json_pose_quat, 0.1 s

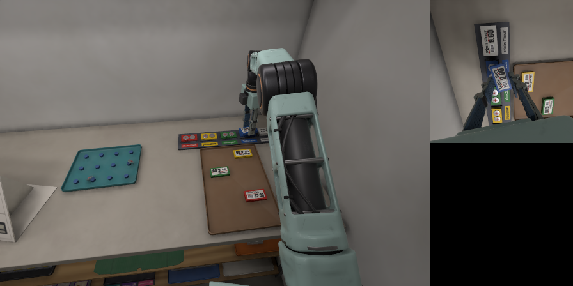R 676 67 78, -1 -1 -100, -91 -41 1, 39. Base. Camera 1 143 639, 71 7 -70, 10 -99 0
{"arm": {"position": [0.676, 0.067, 0.078], "rotation": [0.007, 0.840, -0.542, -0.003], "gripper": 0.039}, "base": [0.000, 0.000, 0.000]}

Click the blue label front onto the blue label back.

{"arm": {"position": [0.697, 0.066, 0.064], "rotation": [0.004, 0.789, -0.614, 0.000], "gripper": 0.030}}
